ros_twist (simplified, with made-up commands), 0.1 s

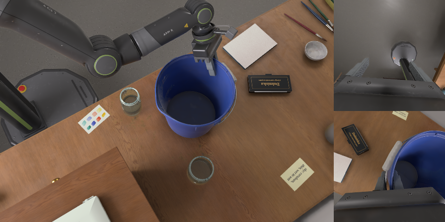R 583 -511 180, 7 -48 -87, -83 -52 21, 18. L 311 320 457, 0 0 -100, 0 -100 0, 110. Camera 187 -844 1053, 20 31 -93, 85 -53 1

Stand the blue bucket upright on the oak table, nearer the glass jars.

right_twist: {linear: {x: 0.013, y: 0.002, z: -0.012}, angular: {x: 0.00, y: 0.06, z: 0.00}}
right_gripper: {position: 0.000}
left_twist: {linear: {x: 0.000, y: 0.000, z: 0.000}, angular: {x: 0.00, y: 0.00, z: 0.00}}
left_gripper: {position: 0.110}
